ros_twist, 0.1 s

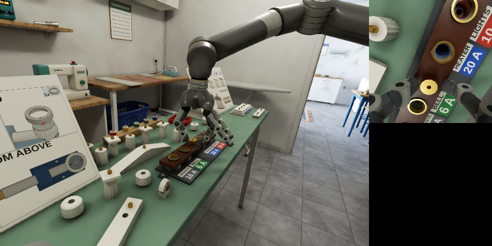R 606 388 64, 0 1 -100, -81 -59 0, 33, tips 0 -29 176, 30 125 157, 0 27 178, -30 124 157. Base. Camera 189 841 340, 68 -65 -34, -67 -74 7

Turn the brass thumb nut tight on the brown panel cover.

twist: {linear: {x: 0.000, y: 0.000, z: 0.000}, angular: {x: 0.00, y: 0.00, z: 0.00}}
gripper: {position: 0.033}
thumb: {thumb_x: 0.000, thumb_y: 0.000, thumb_z: 0.000}
index: {index_x: 0.000, index_y: 0.000, index_z: 0.000}
middle: {middle_x: 0.000, middle_y: 0.000, middle_z: 0.000}
ring: {ring_x: 0.000, ring_y: 0.000, ring_z: 0.000}
cmd_vel: {linear: {x: 0.000, y: 0.000}, angular: {z: 0.00}}
